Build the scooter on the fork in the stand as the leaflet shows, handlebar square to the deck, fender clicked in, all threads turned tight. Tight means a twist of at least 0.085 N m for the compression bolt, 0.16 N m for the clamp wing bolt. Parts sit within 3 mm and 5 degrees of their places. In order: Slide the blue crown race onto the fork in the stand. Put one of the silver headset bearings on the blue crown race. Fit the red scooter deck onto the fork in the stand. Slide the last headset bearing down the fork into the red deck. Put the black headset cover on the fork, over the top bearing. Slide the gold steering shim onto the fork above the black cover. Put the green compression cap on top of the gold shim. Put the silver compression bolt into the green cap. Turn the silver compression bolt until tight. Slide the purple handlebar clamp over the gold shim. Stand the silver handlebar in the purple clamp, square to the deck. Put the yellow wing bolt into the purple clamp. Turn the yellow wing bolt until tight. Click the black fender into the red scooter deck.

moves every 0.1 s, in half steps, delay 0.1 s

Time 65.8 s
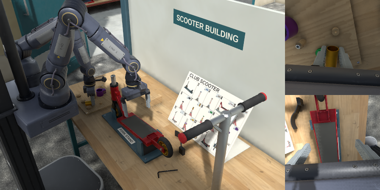C533 R490697515506599490416500445110e436578512 L416749613500600500516500401030e403613602

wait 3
L497488500
L499474499500502497500
L501456499500506494500
L503446497501512490500
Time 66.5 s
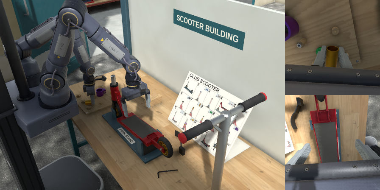C533 R490697515506599490416500445110e436578512 L416746613500600500516500401029e402611602

L507442493500518483500
L508446488499524477500
L511448488499528475500
L511448488499528475500
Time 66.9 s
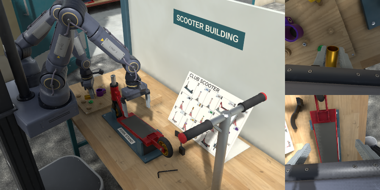C533 R490697515506599490416500445110e436578512 L417735612512599500503499400029e395600607

L510448487497526475500
L508446486495524473500
L511442486491522472500
L512438484487522471500e436486599
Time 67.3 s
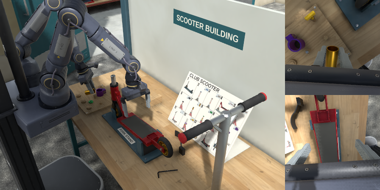C533 R490697515506599490416500445110e436579512 L420724609530595494483499401029e385592623

L511436486485520469500
L510434484484518471500
L510432484484518471500
L508434483484518471500
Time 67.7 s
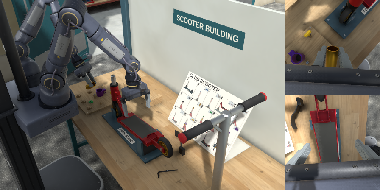C533 R490697515506599490416500445110e436579512 L423710605548585479468494405029e370590643

L508434483482518469500
L507432484482520469500
L507430484482520469500
L507430484482520469500
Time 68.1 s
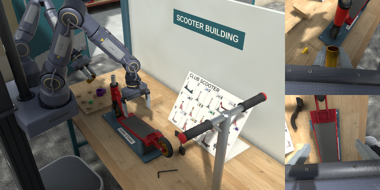C533 R490697515506599490416500445110e436579512 L425696602561570462454492412029e354595661

L505432483482518469500
L507430484482518469500
L505432483484520471500
L505432483484518471500
